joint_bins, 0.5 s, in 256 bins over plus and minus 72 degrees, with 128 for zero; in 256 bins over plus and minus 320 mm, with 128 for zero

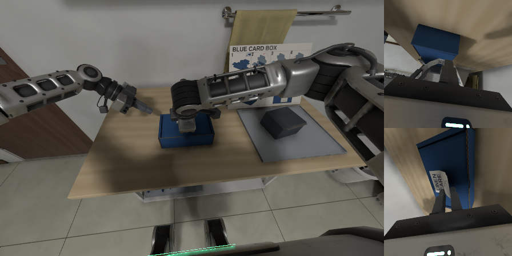R joints 90 19 -100 110 56 -81 3, 459 -15 120, 50 2 -87, -86 -3 -50, 13. L joints 81 42 -92 75 128 -60 -72, 532 125 123, 1 -71 -71, 100 1 0, 0. Torso joints 361. Base. Head -6 49. Camera 118 -8 471, 66 -6 -75, -10 -100 0

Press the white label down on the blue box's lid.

129 129 128 131 129 126 130 30 127 128 127 127 129 129 127 1 131 128 128 128 128 128
